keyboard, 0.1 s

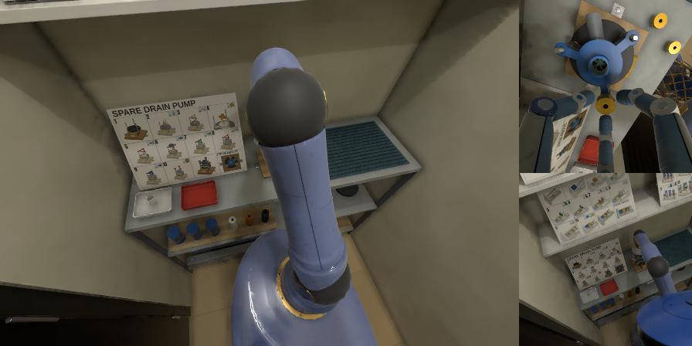R 37 526 507, 1 100 1, 8 1 -100, 32, tips 0 -24 146, 21 12 146, -21 12 146. Base. Head -11 55. Camera 675, 0 82 58, 100 0 0

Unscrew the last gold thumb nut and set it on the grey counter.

> x5 thumb 0 4 0 index -4 -1 0 middle 4 -2 0
